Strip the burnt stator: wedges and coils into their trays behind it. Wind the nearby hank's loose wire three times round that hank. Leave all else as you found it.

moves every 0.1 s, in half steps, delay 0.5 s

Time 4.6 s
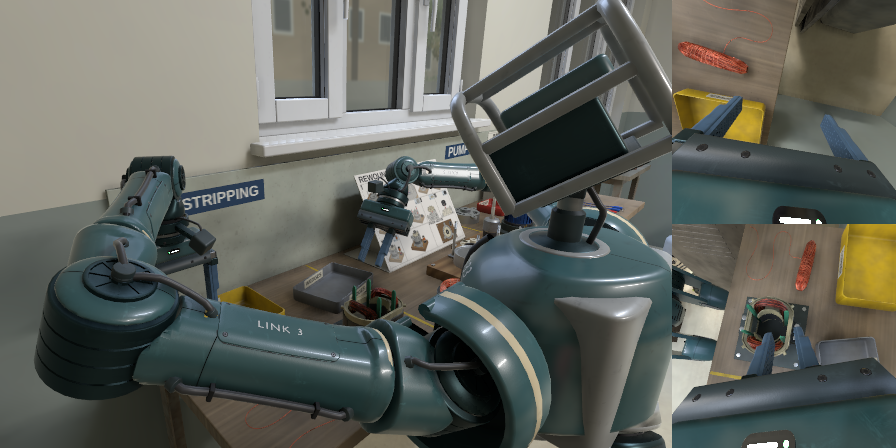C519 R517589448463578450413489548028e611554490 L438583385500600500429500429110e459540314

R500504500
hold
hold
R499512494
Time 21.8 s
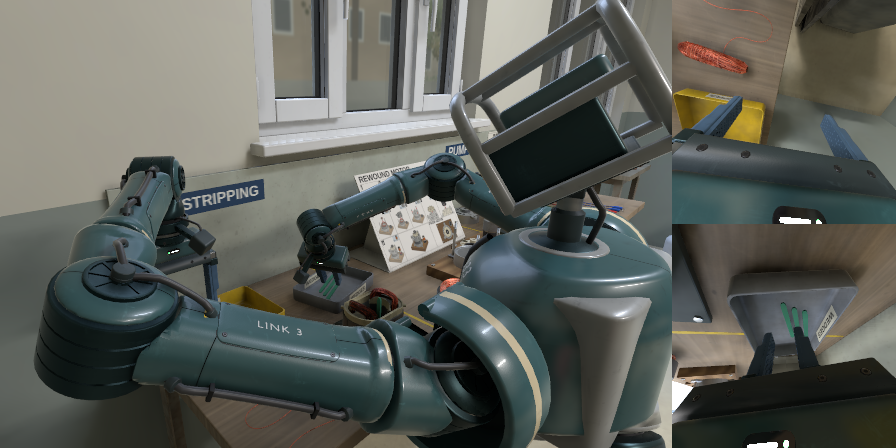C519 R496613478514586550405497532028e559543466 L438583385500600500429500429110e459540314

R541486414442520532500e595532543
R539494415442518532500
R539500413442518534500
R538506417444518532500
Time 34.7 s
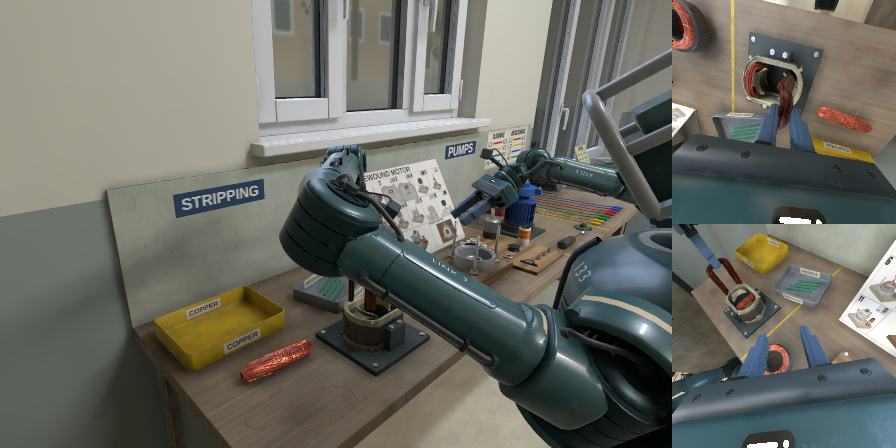C519 R571574481422561487483500599044e686560478 L509582430512599512428516433016e499533349

L386514541496556534500e513524556
L387526543496556534500e513532554
L385538544496558534500e511540553
L387544545496556534500e511548553
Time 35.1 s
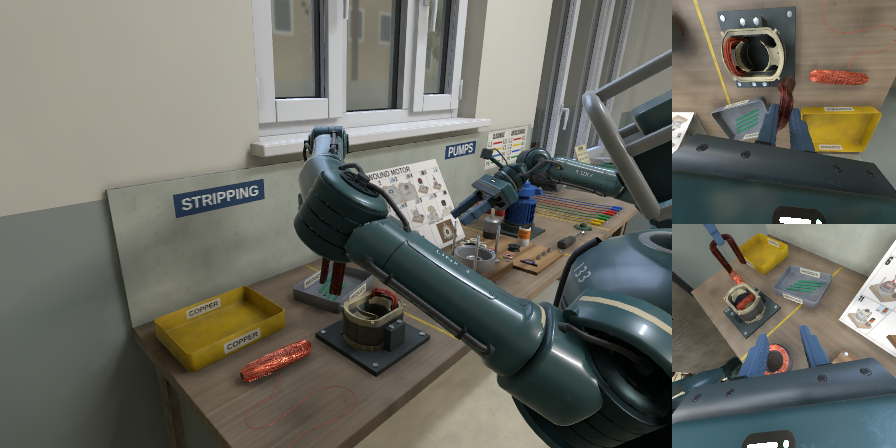C519 R571574481422561487483500599044e686560478 L493577436499600508411502455016e502532356

L395546541495552532500e513556554
L404548539497548530500e517560556
L427550532497538523500
L452548522500526516500
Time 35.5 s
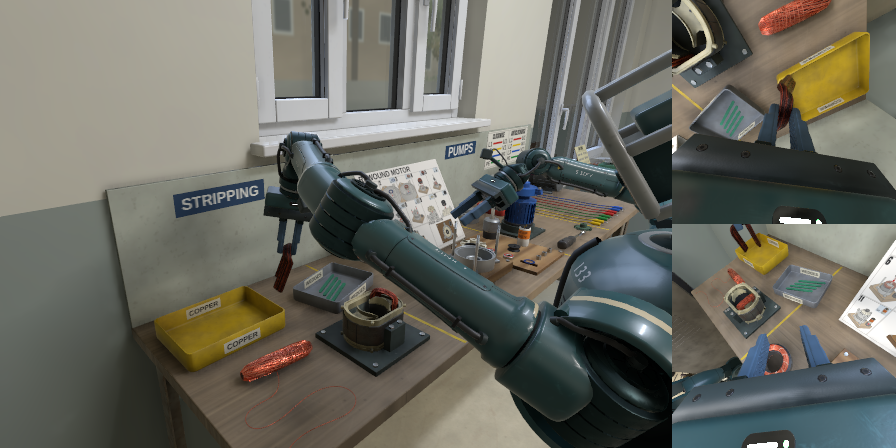C519 R571574481422561487484500599044e686560478 L470581444479597508402480495016e505537368

L476548512
L489548505500504502500
L499544502
L500538500
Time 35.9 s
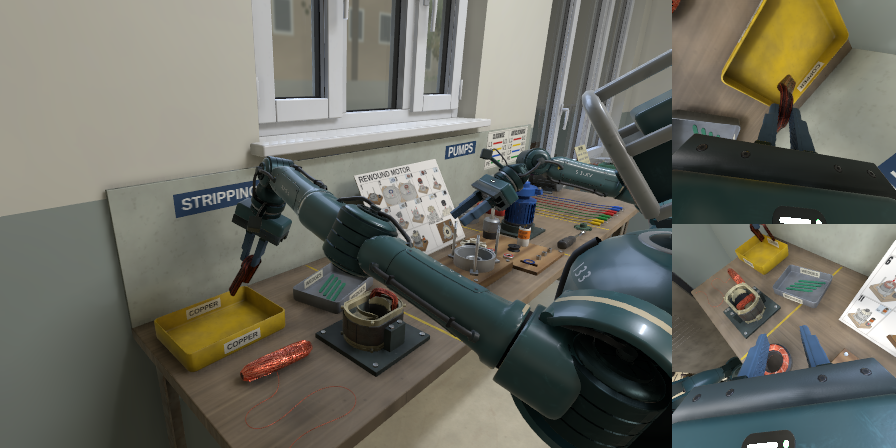C519 R571574481422561487483500599044e686560478 L449591452464592515413461530016e509549380

L500532498
L500528500
L502518501
L500508500500500502510
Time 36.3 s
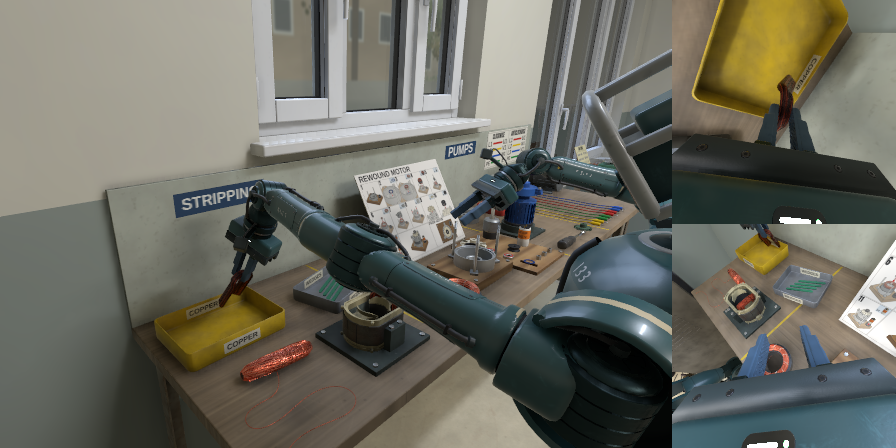C519 R571574481422561487483500599044e686560478 L444601454461590518418457538016e510556384

hold
L500498500500500500500
hold
L502502500
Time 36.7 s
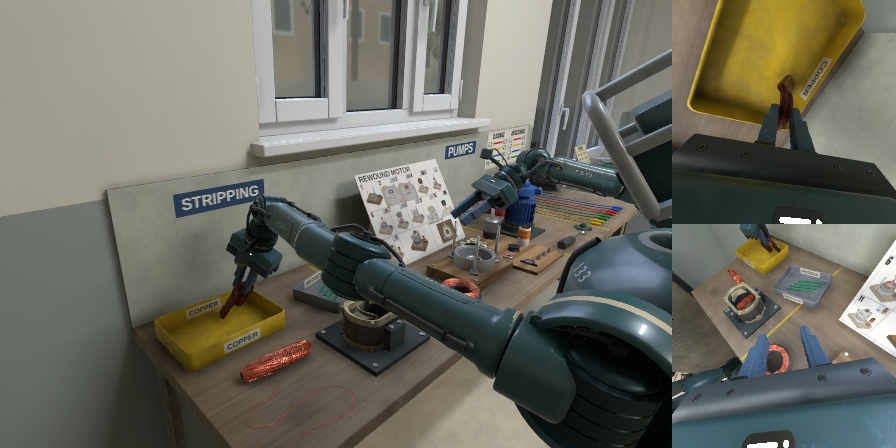C519 R571574481422561487483500599044e686560478 L444608454461590518418457538016e508559382

L509506496
L518512490500500498500
L531524484497500495500e480482466
L540538480496500493500
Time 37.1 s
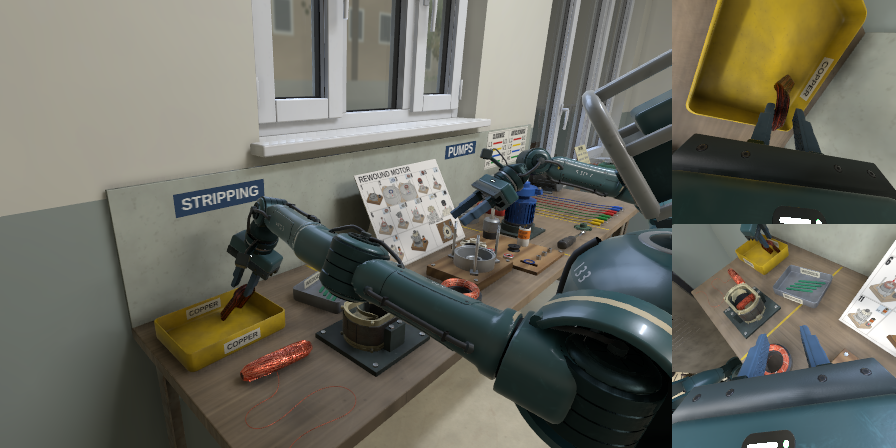C519 R571574481422561487483500599044e686560478 L444608454460590518418456537026e507559381

L541548482497500495500
L533552484499500494500
L522544489499500494500
L513530493
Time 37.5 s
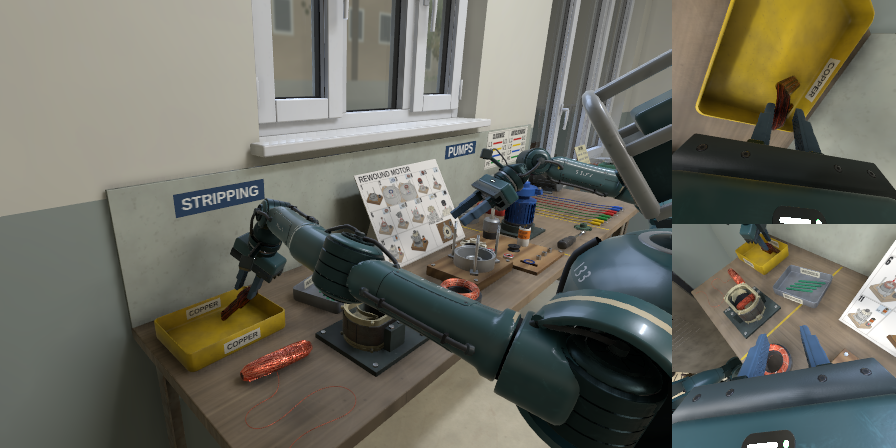C519 R571574481422561487483500599044e686560478 L447610453461590518418457538026e505558378

L505514497498500499500
hold
hold
hold
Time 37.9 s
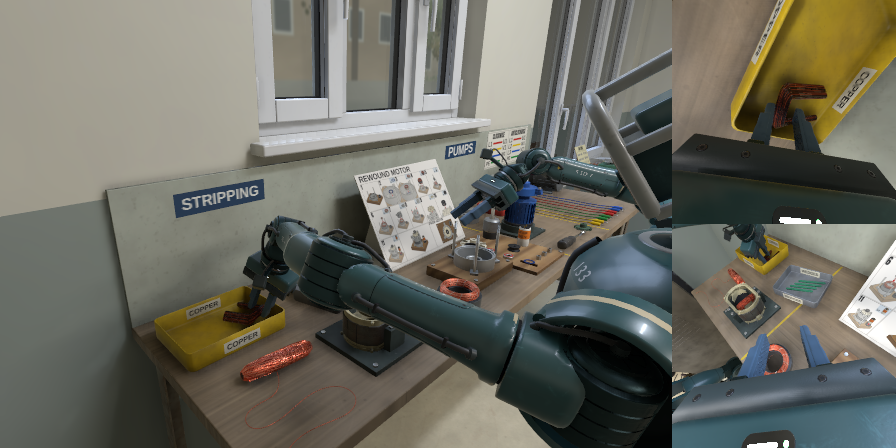C519 R571574481422561487483500599044e686560478 L455620449465592516416461539026e501557372

L502490500
L504476499500498500504
L516448498502494500500
L533426498501486498500e508448492
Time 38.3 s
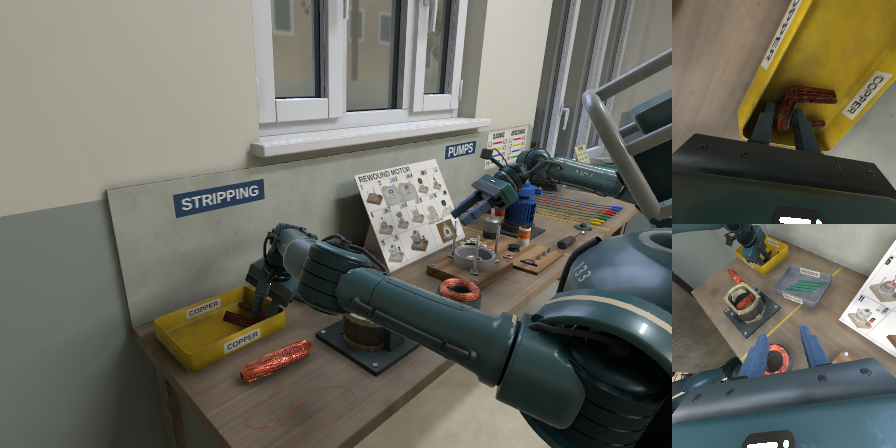C519 R571574481422561487483500599044e686560478 L456623449466593515416463539026e500559371

L565406497501468494500
L600400495500452490500
L622408494502442489500
L630426492501436487500e539440517
L634454493501434487500e541454525
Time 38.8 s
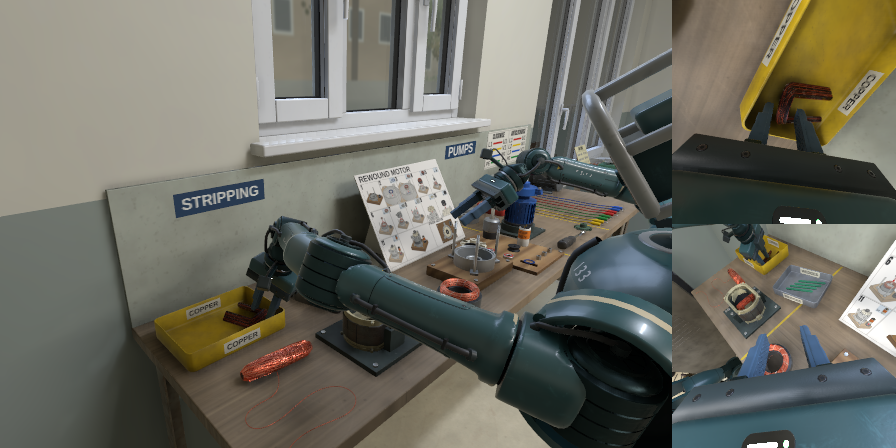C519 R571574481422561487483500599044e686560478 L457618449466593515415463537030e500555370

L634480495501434487500e539466528
L637496496501434487500
L634504495501434487500
L620518494501442487500
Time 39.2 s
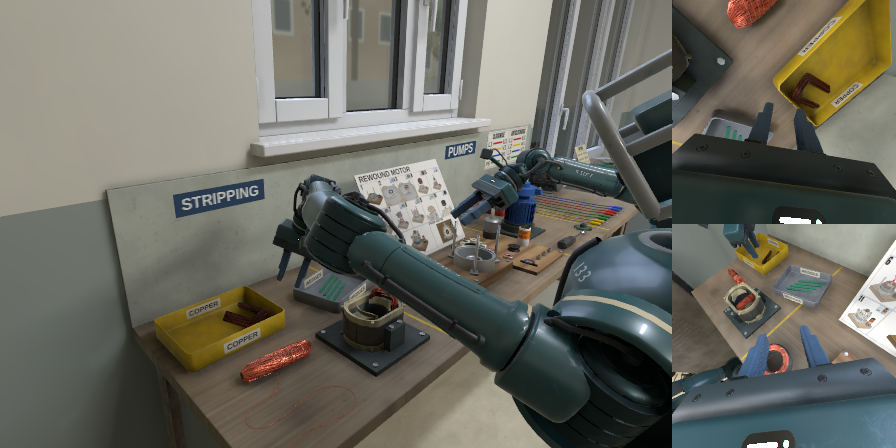C519 R571574481422561487483500599044e686560478 L476598448468594506406467509030e505542371

L601532492502450489500
L564546491500466492500e507508513
L529554493499482494500e498514509
L505550495
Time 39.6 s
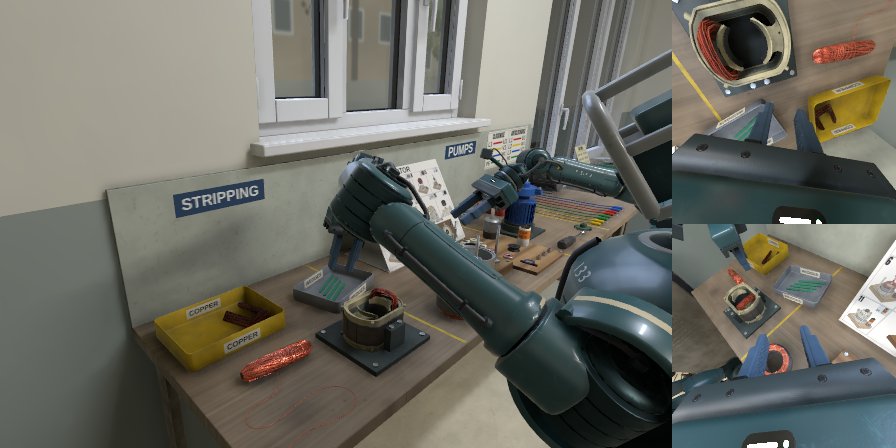C519 R571574481422561487483500599044e686560478 L504591447476597494410476463030e513533376

L497538497
L497522497
L498508499502500500469
hold
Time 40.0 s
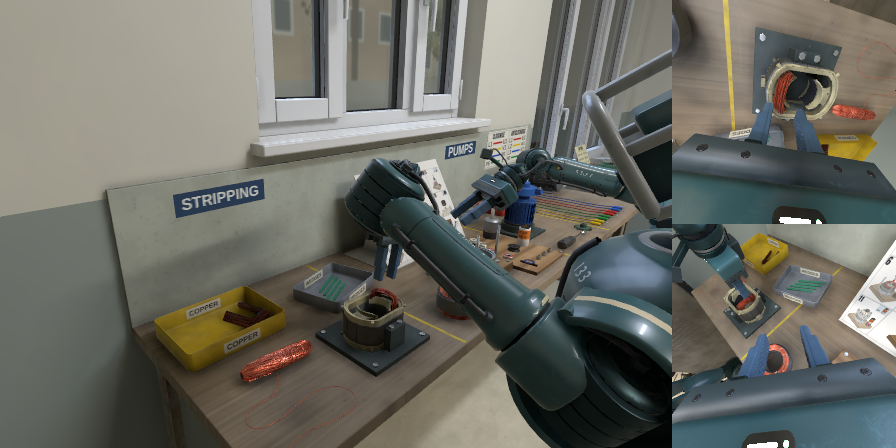C519 R571574481422561487483500599044e686560478 L525597446486598488428482433030e517533380

hold
hold
hold
hold
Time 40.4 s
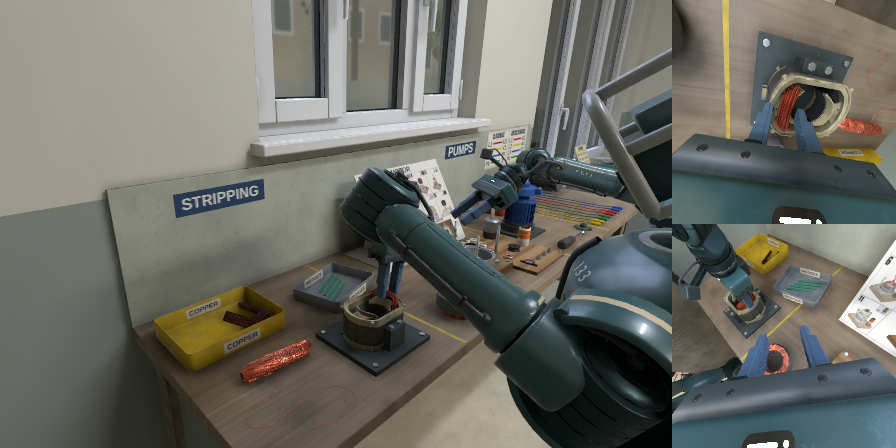C519 R571574481422561487483500599044e686560478 L526605445488598487429482431030e515536380

hold
hold
hold
L500498500
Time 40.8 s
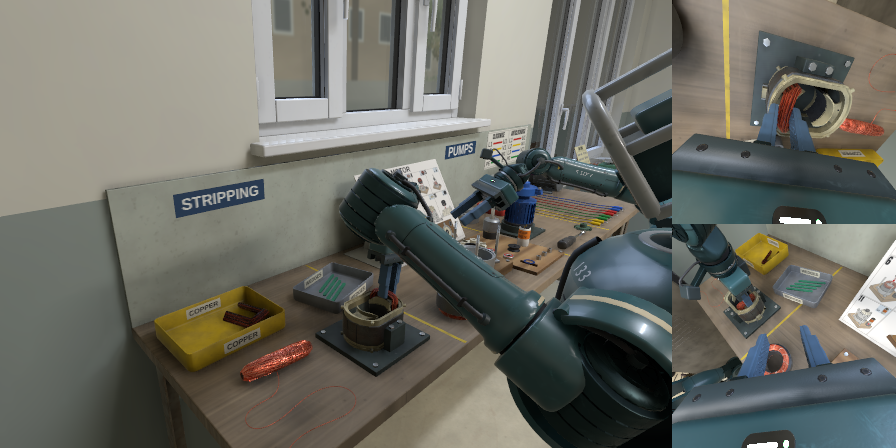C519 R571574481422561487483500599044e687560478 L526605445488599488430483431017e515536380

L500492500
L500478500
L500460500
L500434500
L500426500e517468492
L498414500
L496412501500496502500
L479430499504488501500
L456454498509476502500
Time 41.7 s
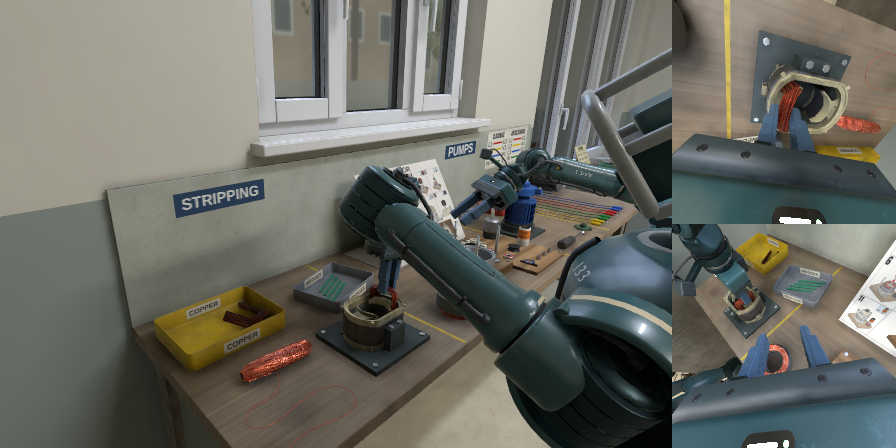C519 R571574481422561487483500599044e686560478 L526601445488599488430483431016e515535379

L430476498515462503500
L411492497519452504500e476496467
L398500495521444503500e471500464
L394500494522440505500e472504468
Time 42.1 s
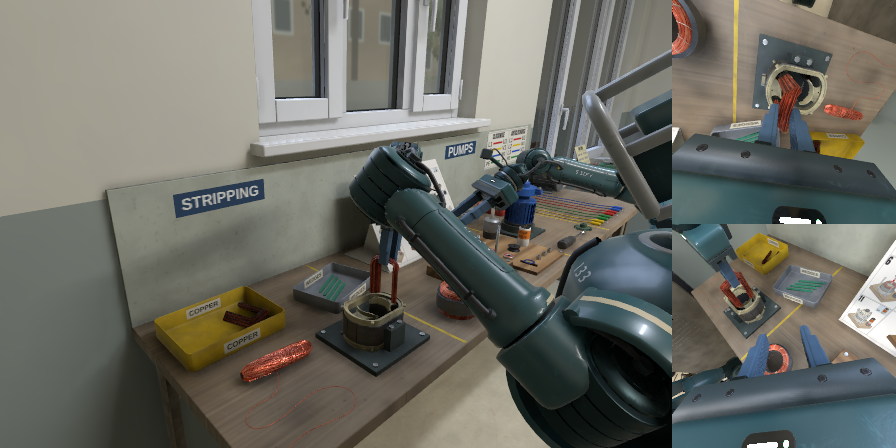C519 R571574481422561487483500599044e686560478 L525584445488599488430483430016e518528378

L392500497524440505500e473508472
R500502500 L392500497524442505500e478510475
L390504495524440505500
L392512495524440505500
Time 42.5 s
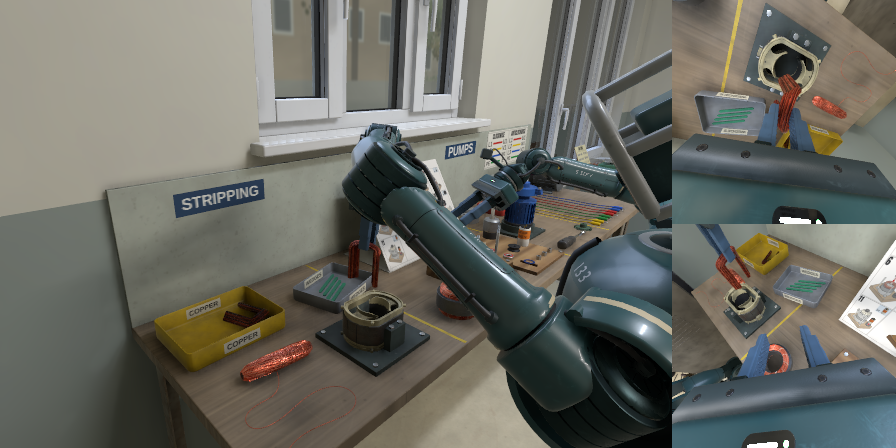C519 R571574481422561487483500599044e686560478 L512578444488599495451490414016e515527372

L389524493524440505500
L389532493522442505500
L390534495522442505500
L390534495524440505500
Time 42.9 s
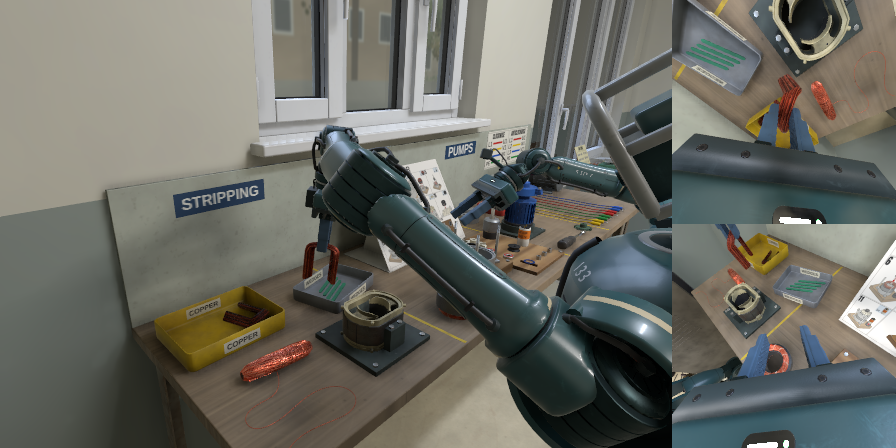C519 R571574481422561487483500599044e686560478 L489578443485599506493505400016e509528366

L389536493524440507500
L391536493524442507500
L403536496522448505500
L418534499517456504500
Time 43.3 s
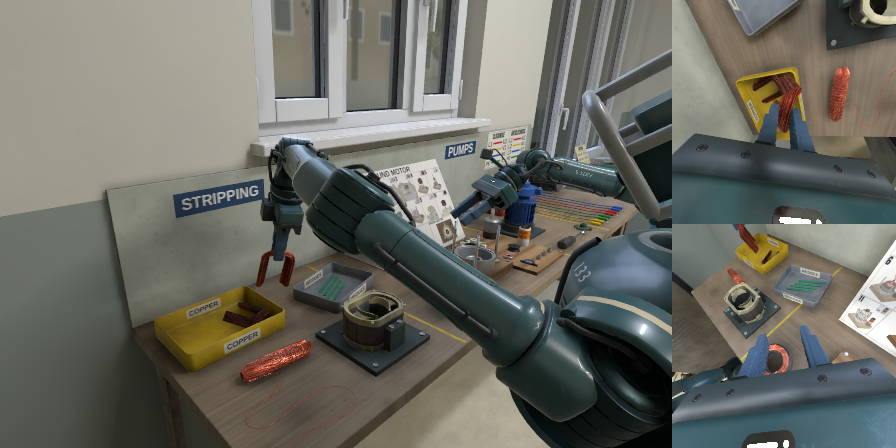C519 R571574481422561487483500599044e686560478 L465582441478596515536522409016e504534364

L444536499511468504500
L467536500507482503500
L486536501504492501500
L497536503
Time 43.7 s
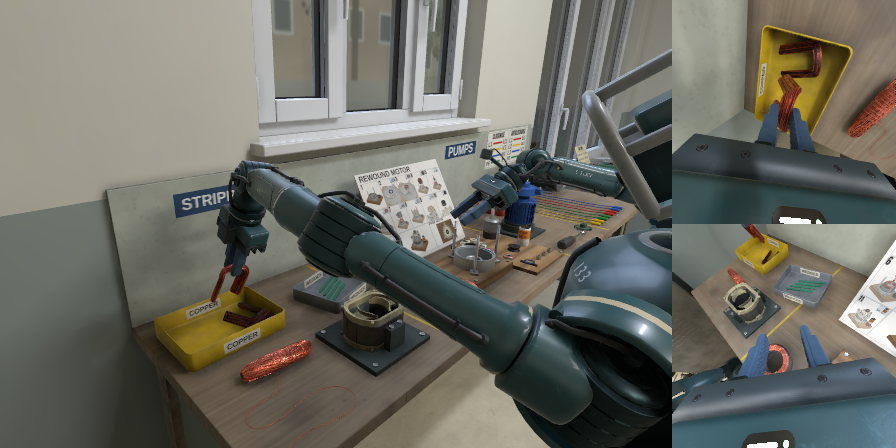C519 R571574481422561487483500599044e686560478 L441590440467593519569537438016e502544368

L500532502
L502528501
L502526500
L500522500500500500510
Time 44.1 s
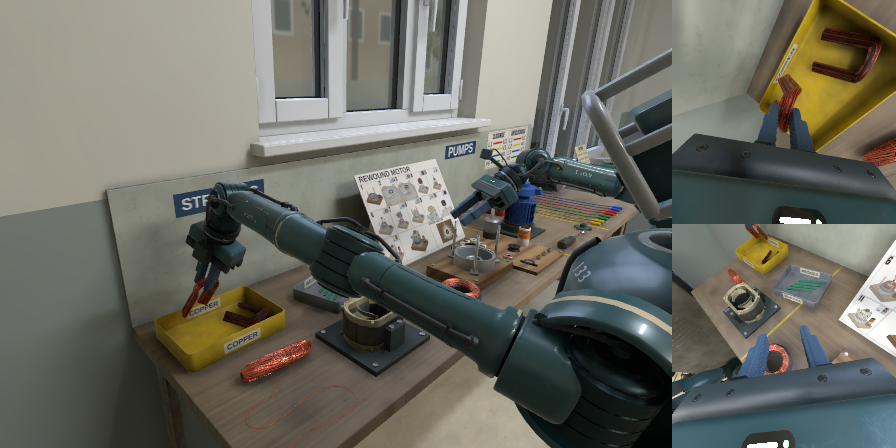C519 R571574481422561487483500599044e686560478 L428598438461590518581543461016e505556378

L500514500
hold
hold
L500500500
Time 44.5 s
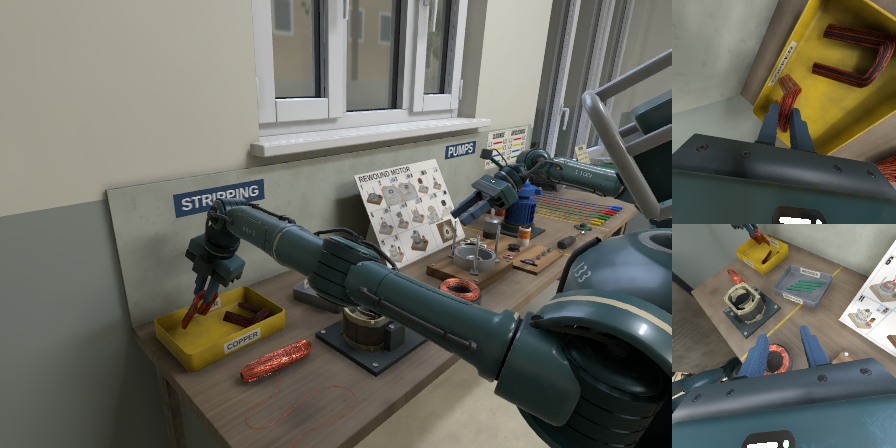C519 R571574481422561487483500599044e686560478 L428605439460590518582544463016e503559376

L507506496
L518512490500500498500
L533524482499500494500
L542536480497500495500
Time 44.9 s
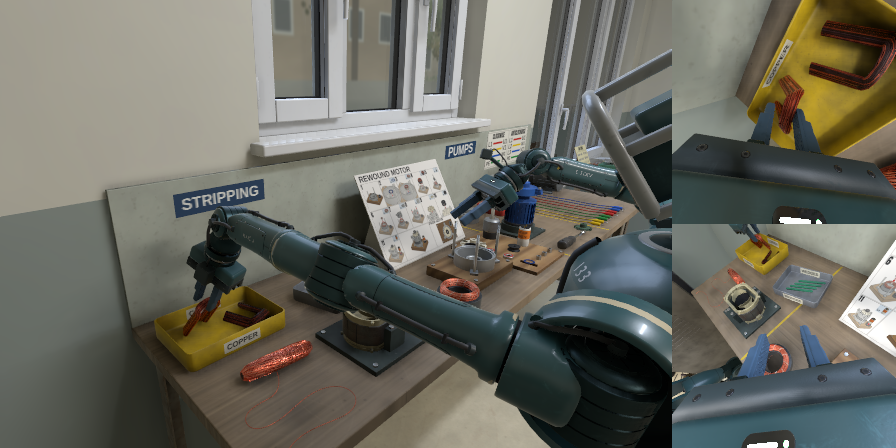C519 R571574481422561487483500599044e686560478 L428609439460590518582544463026e503560376

L541548482497500495500
L534550486496500493500
L522544489
L513530495499500496500
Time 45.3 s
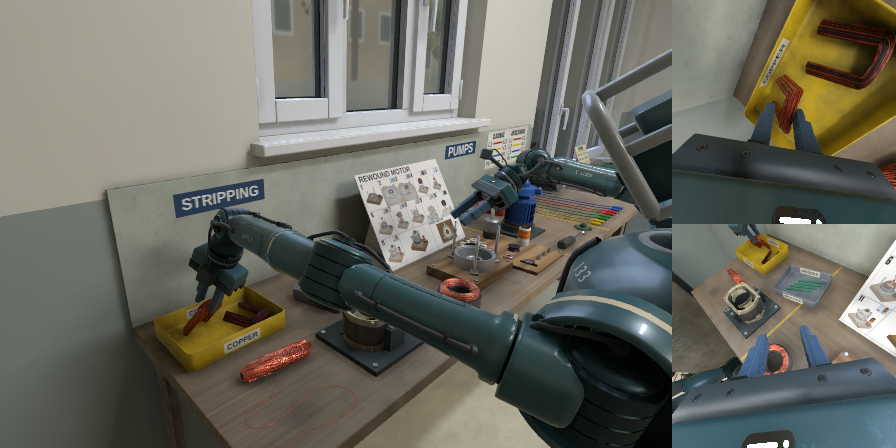C519 R571574481422561487483500599044e686560478 L430610438461590518582543463026e500557371

L505516497
hold
hold
hold
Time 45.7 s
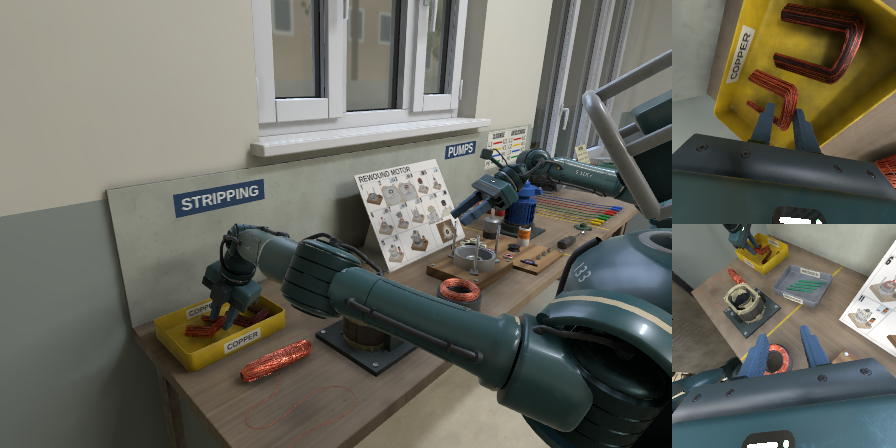C519 R571574481422561487483500599044e686560478 L438619434464592516584539462027e496555363

hold
L502490500
L504476499500502500527
L505448495501502498500
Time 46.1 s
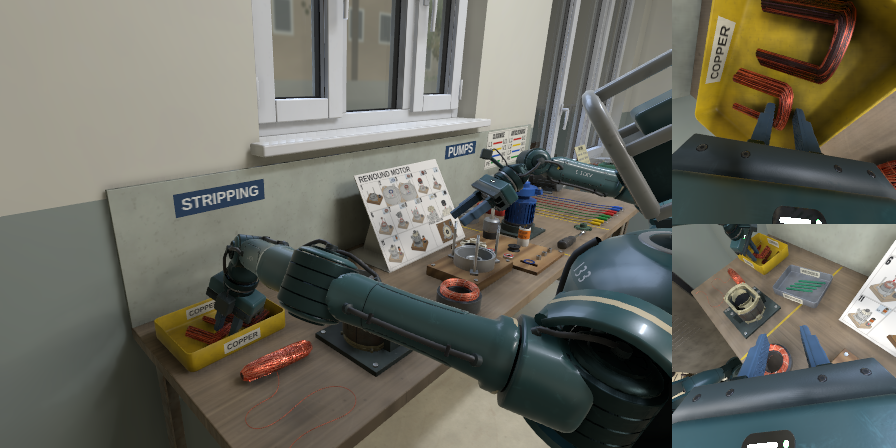C519 R571574481422561487483500599044e686560478 L439623433466593516584537462026e495556362

L510428489504504493500
L516418480514512480500
L519426469520520471500
L524450461526524463500
L529474458529526456500e482518432
L530494454529528456500
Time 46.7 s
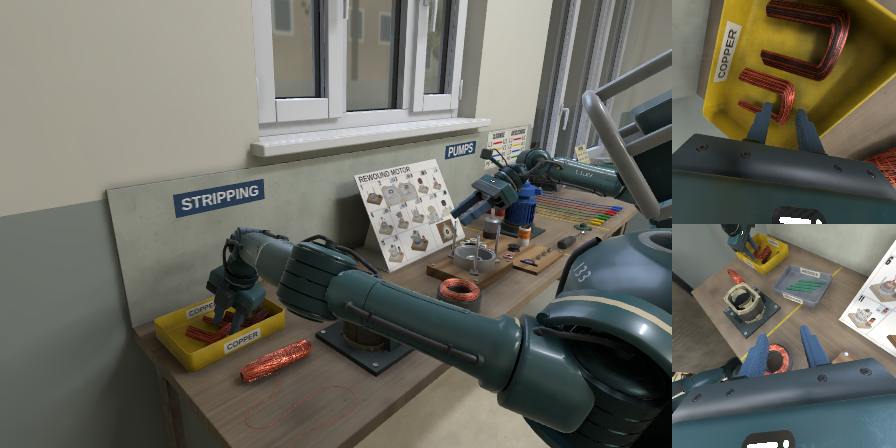C519 R571574481422561487483500599044e686560478 L440618433467593516584537461038e495554360

L528498454531528456500
L530500454531528456500
L528498452529528456500
L530496452529528456500
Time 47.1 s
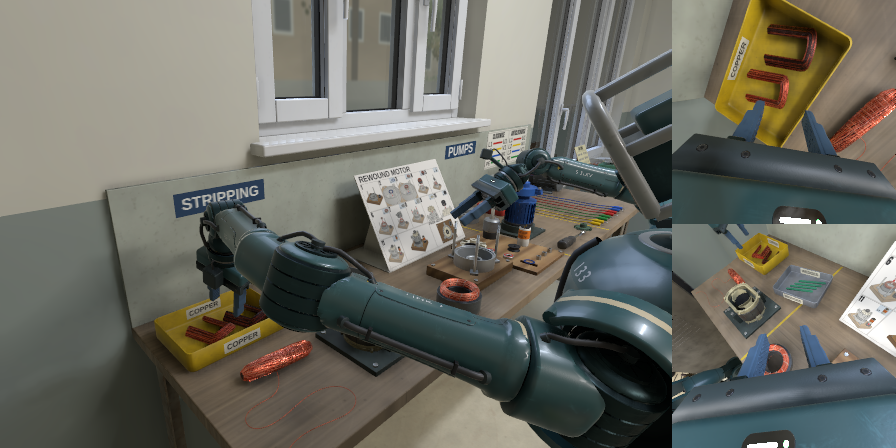C519 R571574481422561487483500599044e686560478 L444603427488594532585527455053e492551347

L528494452529528458500
Re502500500 L524494453528526461500e500552518
L523494460525524465500
L516498472515516476500
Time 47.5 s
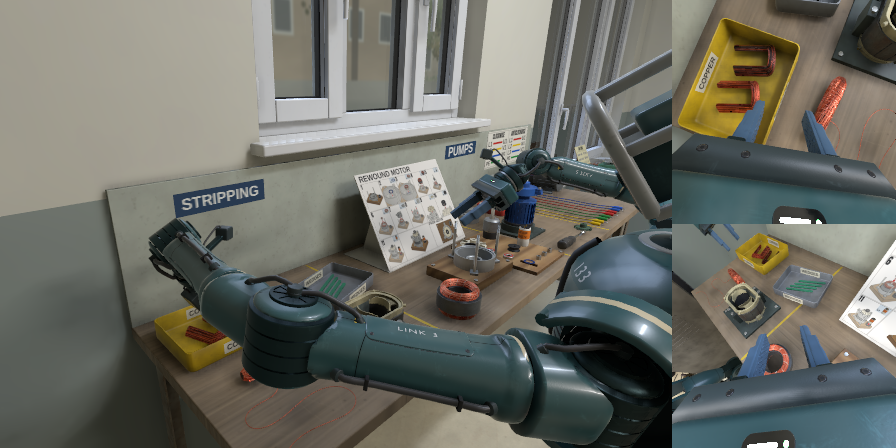C519 R571574481422561487483500599044e686560478 L451602417525582551581511442053e489559336

L509498486507508486500
hold
hold
L500500500
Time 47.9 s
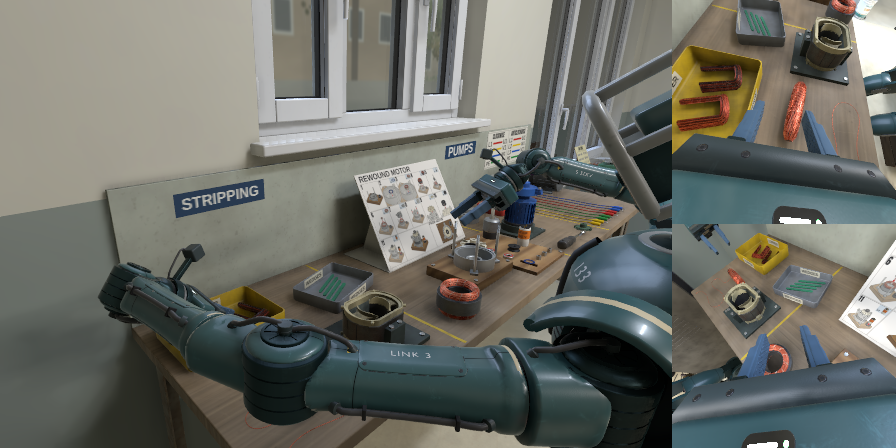C519 R571574481422561487483500599044e686560478 L456600407558558558569502428053e488569336

hold
L500502500
L500514500
L500530500
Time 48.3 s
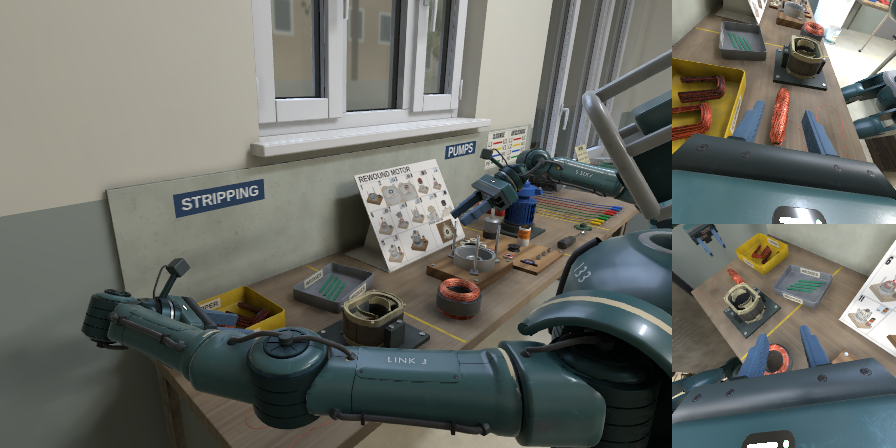C519 R571574481422561487483500599044e686560478 L458600403569545557564500423053e489573340

L500550500
L500564500
L500558500
L500540500
L500520500
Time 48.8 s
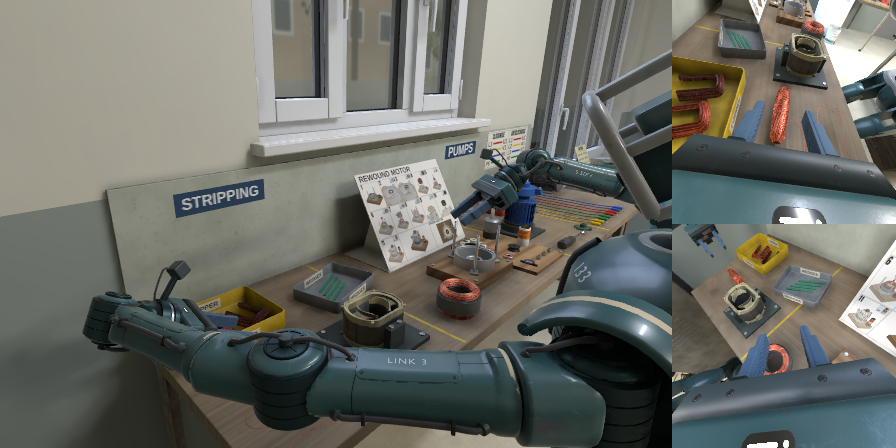C519 R571574481422561487483500599044e686560478 L459602403569546557564500423053e489573340

hold
hold
hold
L507512504
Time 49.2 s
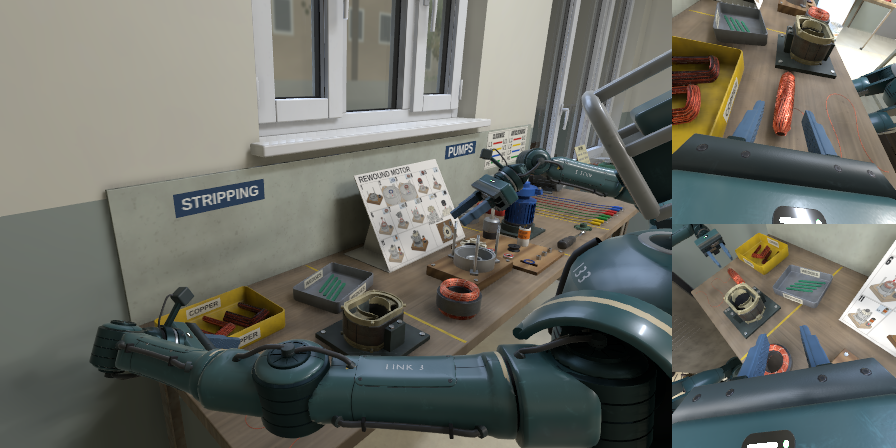C519 R571574481422561487483500599044e686560478 L459613403569545557564500423053e489579343

L513526511
L520538516
L525540519
L523532517
L518518514
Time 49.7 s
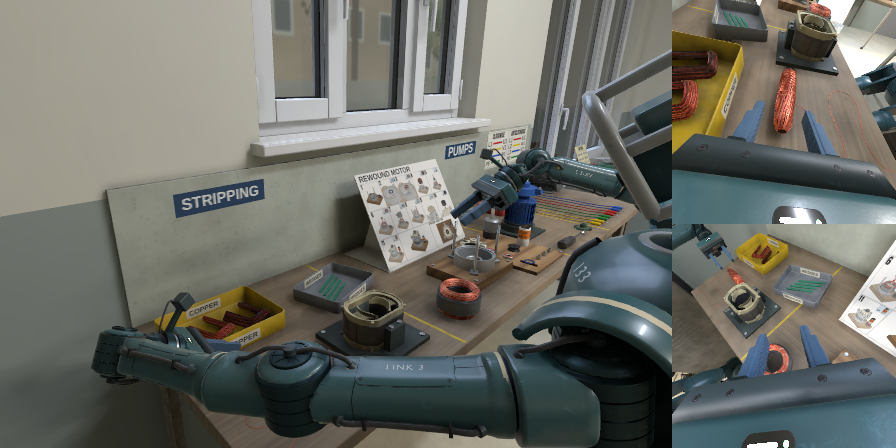C519 R571574481422561487483500599044e686560478 L459615403569545557564500423053e490580344

L510508508
L502502501
hold
L500500500500500500460
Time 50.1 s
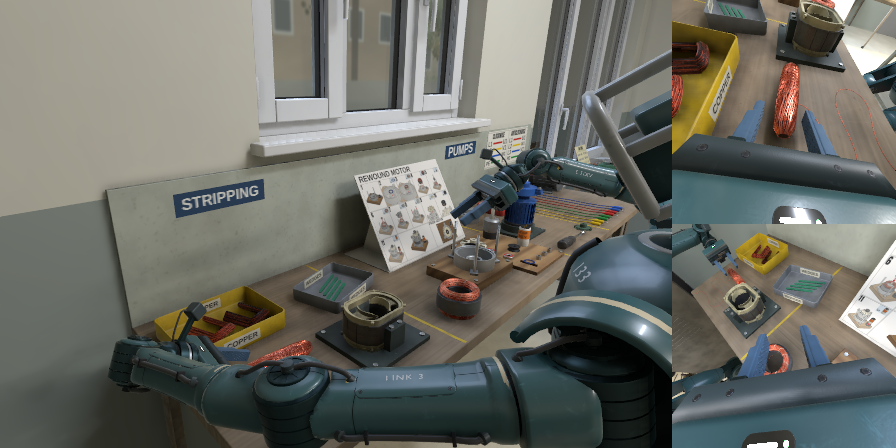C519 R571574481422561487483500599044e686560478 L463622406569546556564500423053e490583340

L500500500502502500460
L500500500500500500460
L500500500500500500460
hold
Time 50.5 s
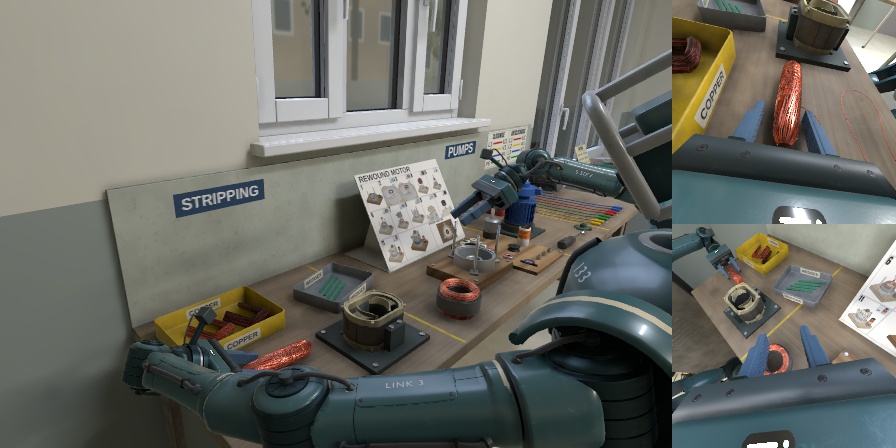C519 R571574481422561487483500599044e686560478 L465625408569546557564500423053e490585339

hold
hold
hold
R493492489500502500484 L500492500
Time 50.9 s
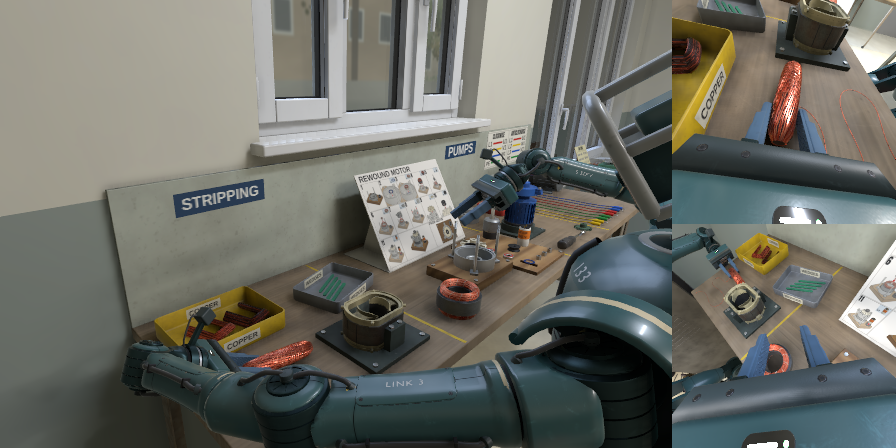C519 R571574481422561487483500599044e686560478 L465625408569545557563500423034e490585339

R484480475500504502500 L500482500
R469462456500506502500 L498458500
R457448440500508502500e460454512 L500432502
R450440428500510502500 L502404508499498496500
R449436424500510502500 L506390515498494490500
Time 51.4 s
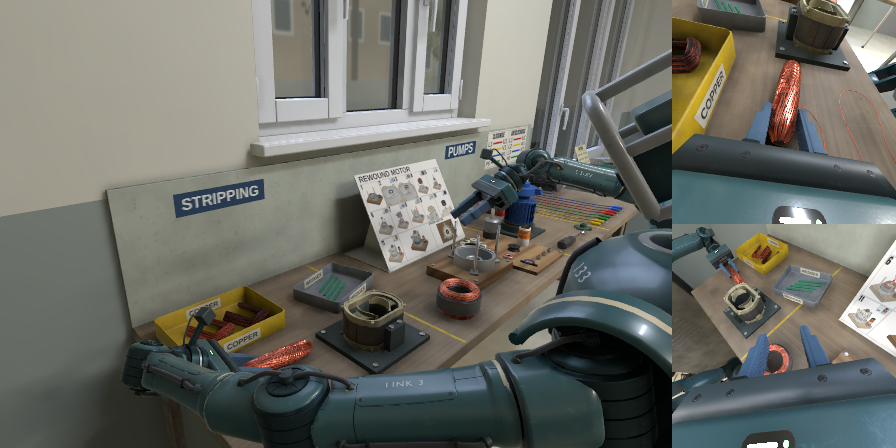C519 R571574481422561487483500599044e686560478 L465625408569545556563500423034e490585339

R449436424499510502500 L512394532494488485500
R448436426499510502500 L517410545491482480500
R447436424499510502500 L521426563488476474500e500496510
R447436424499510504500 L524438575485472471500e502510518
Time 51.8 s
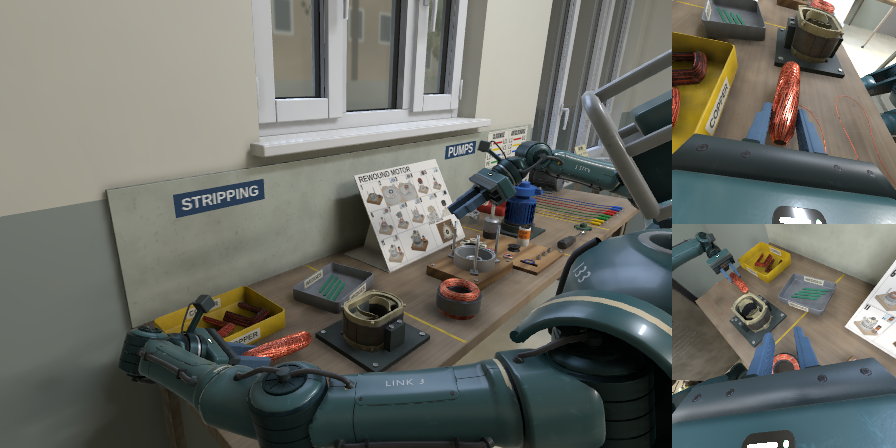C519 R565567473421560490488500599028e681555480 L465617408569546556563500423034e489581336

R448438426501512504500 L527446580482470467500
R450438428500510502500e433422458 L527446580482470467500
R451448433499508502500 L527444580482470467500e502494526
R455462447499508502500 L525446580482470467500e504496532
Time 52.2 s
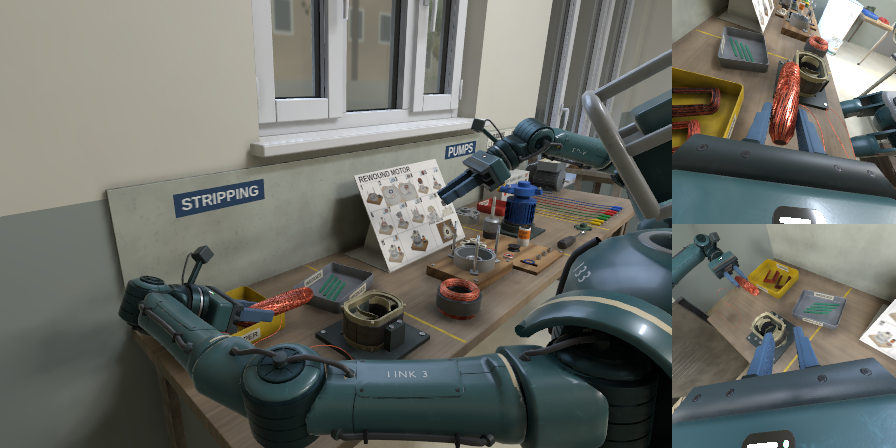C519 R554553456419559496495500600028e668541481 L467596414568542560569490429034e488574335

R458486471 L526448582481470465500
R464504488 L525448578482470467500
R473514498 L523454571485472473500
R480514501 L518460557488478476500
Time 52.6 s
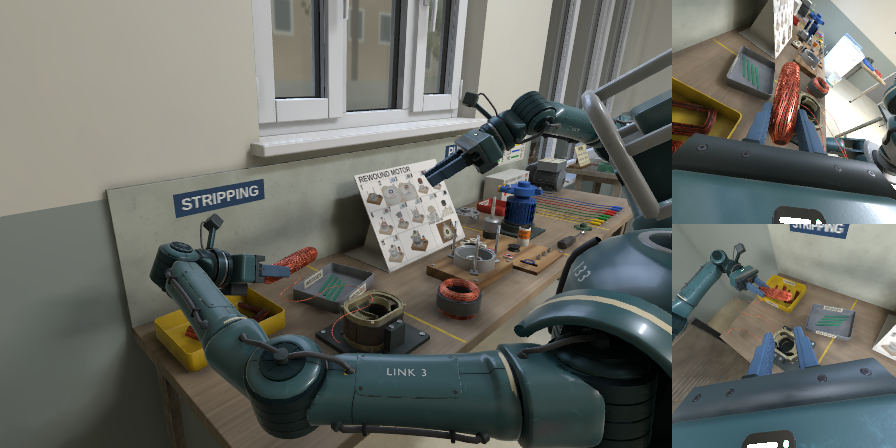C519 R542540440418558503503499600028e652524475 L472584431563537569578465448034e489574339

R488510501 L512472540491484481500
L506480527495488489500
R500500500 L505490513499494494500
hold
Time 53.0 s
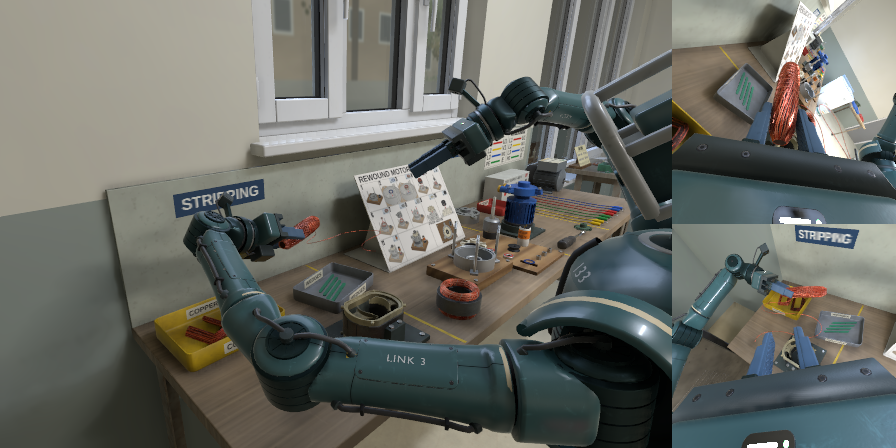C519 R533536433418557505507500600028e642517469 L477573448554533577576441472034e490572346

hold
L500498500
L500498500
hold
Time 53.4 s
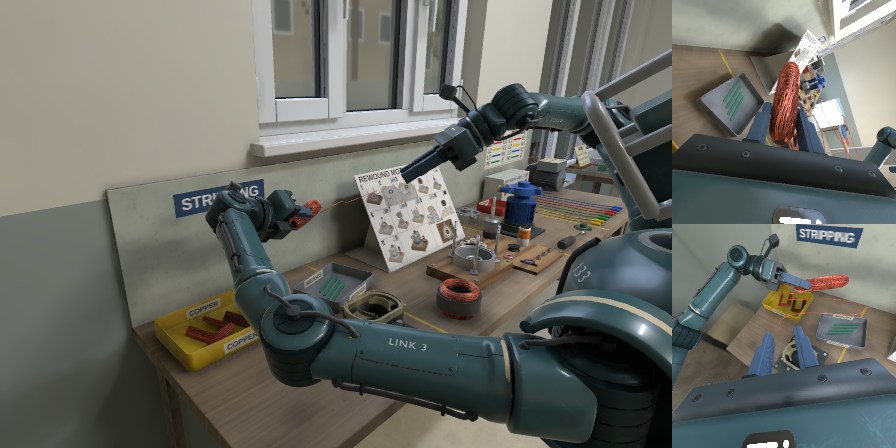C519 R530538433418557505506500600028e639518469 L480567458548532582570430486034e491568351

hold
hold
hold
hold
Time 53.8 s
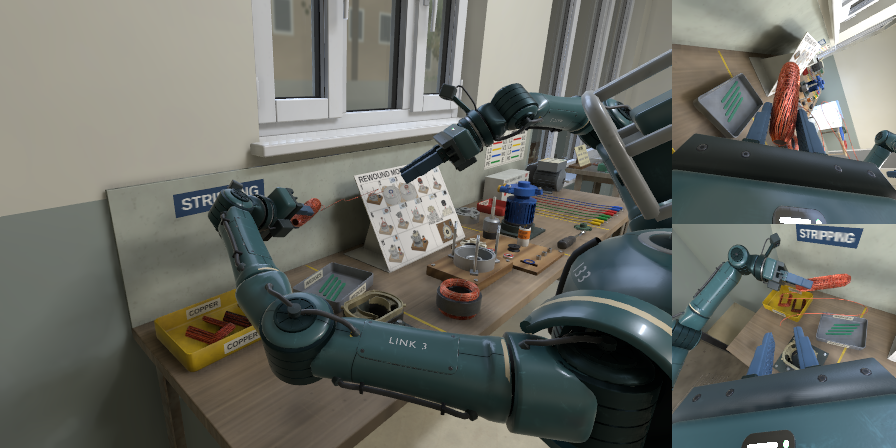C519 R530538433418557505506500600028e639518469 L481566459548532582569429487034e491568351

hold
hold
hold
hold
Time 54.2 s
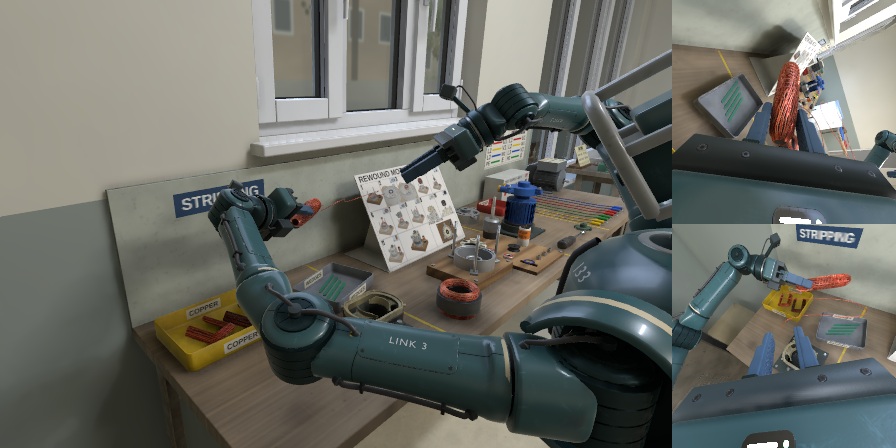C519 R530538433418557505506500600028e639518469 L481566459548532582569429487034e491568351

hold
hold
hold
R492508500500502500500
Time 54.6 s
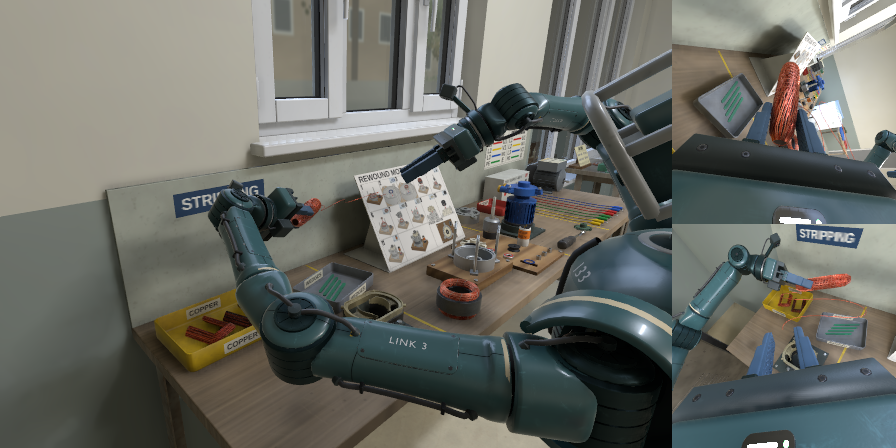C519 R530538433418557505506500600028e639518469 L481566459548532582569429487034e491568351

R481520498
R470532497500504502500
R462538497500504502500
R461536499500504500500
R461530501
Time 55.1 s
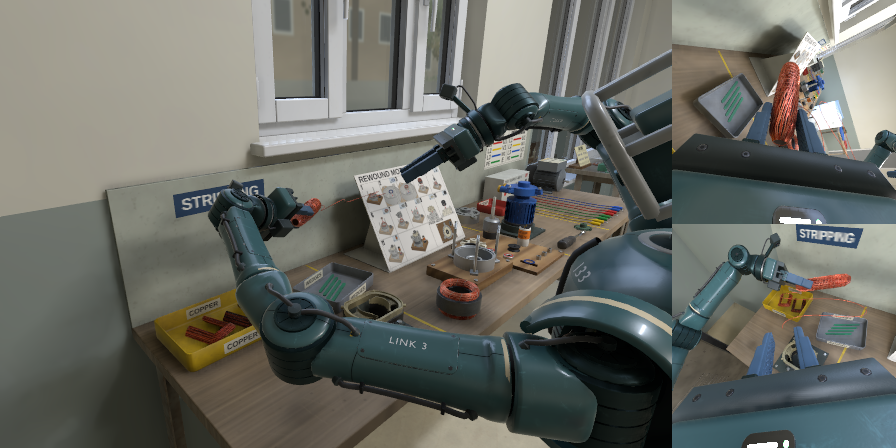C519 R530538433418557505506500600028e639518469 L481566459548532582569429487034e491568351

R472522503
R484512502
hold
hold
